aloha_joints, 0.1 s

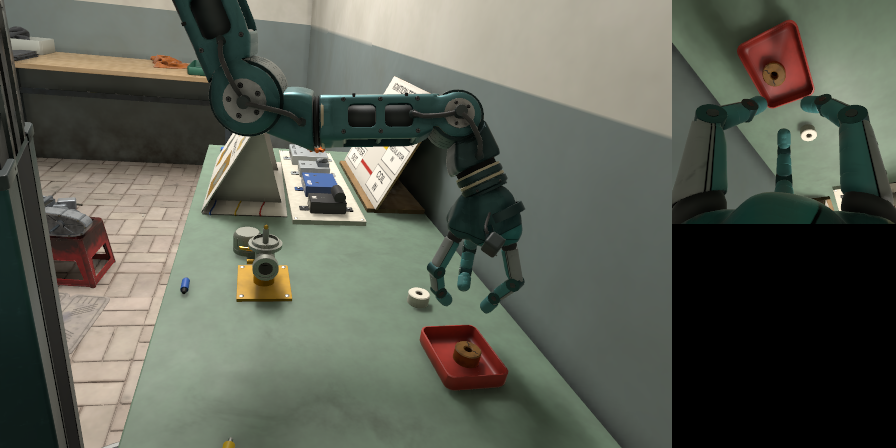R joints 25 17 79 -27 -66 -135, 470 -235 895, 1 0 -100, -42 91 -1, 46, tips 0 -32 152, 27 16 152, -27 16 152. Torso joints 812. Base. Camera 34 -656 1234, 42 81 -41, 90 -42 10
[0.441, 0.297, 1.387, -0.472, -1.152, -2.364, 0.31, 0.000, -0.032, 0.152, 0.027, 0.016, 0.152, -0.027, 0.016, 0.152, 0.812, 0.000, 0.000, 0.000]

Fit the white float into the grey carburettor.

[0.371, 0.248, 1.458, -0.414, -1.139, -2.462, 0.33, 0.000, -0.034, 0.152, 0.029, 0.017, 0.152, -0.028, 0.016, 0.152, 0.812, 0.000, 0.000, 0.000]
